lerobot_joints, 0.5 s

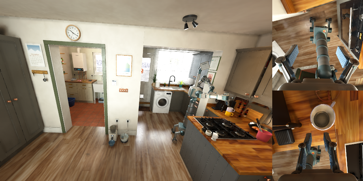R joints 102 30 -97 95 -98 76 -123, 574 -95 218, 35 7 -94, 16 -99 -1, 32. L joints 147 20 -126 128 132 -56 77, 307 64 263, 0 0 -100, 0 -100 0, 96. Torso joints 457. Base. Camera -694 -2232 941, -25 92 -30, 96 28 6
{"right_j1.pos": 101.5, "right_j2.pos": 30.3, "right_j3.pos": -97.0, "right_j4.pos": 94.8, "right_j5.pos": -97.6, "right_j6.pos": 75.8, "right_j7.pos": -122.8, "right_grip.pos": 33, "left_j1.pos": 147.0, "left_j2.pos": 20.1, "left_j3.pos": -126.0, "left_j4.pos": 128.1, "left_j5.pos": 132.3, "left_j6.pos": -56.3, "left_j7.pos": 77.0, "left_grip.pos": 100, "t1.pos": 456.8, "forward.pos": 0.0, "left.pos": 0.0, "turn_left.pos": 0.0}

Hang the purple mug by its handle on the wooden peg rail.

{"right_j1.pos": 97.2, "right_j2.pos": 23.6, "right_j3.pos": -97.9, "right_j4.pos": 83.9, "right_j5.pos": -100.6, "right_j6.pos": 71.0, "right_j7.pos": -126.7, "right_grip.pos": 33, "left_j1.pos": 147.1, "left_j2.pos": 20.1, "left_j3.pos": -126.0, "left_j4.pos": 128.1, "left_j5.pos": 132.3, "left_j6.pos": -56.3, "left_j7.pos": 77.1, "left_grip.pos": 100, "t1.pos": 456.8, "forward.pos": 0.0, "left.pos": 0.0, "turn_left.pos": 0.0}
